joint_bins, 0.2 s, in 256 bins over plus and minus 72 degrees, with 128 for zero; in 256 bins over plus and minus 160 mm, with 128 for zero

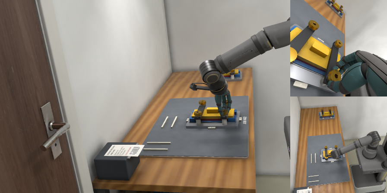R joints 111 -27 123 103 -8 83 126, 398 47 836, 0 -1 -100, -37 -93 1, 22, tips 13 21 104, 21 55 105, 5 55 105. Torso joints 389. Base. Camera 285 1287 1338, 30 -90 -31, -95 -27 -14

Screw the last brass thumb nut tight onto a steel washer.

128 128 128 128 128 128 127 22 128 123 129 128 130 129 128 130 129 128 128 128 128
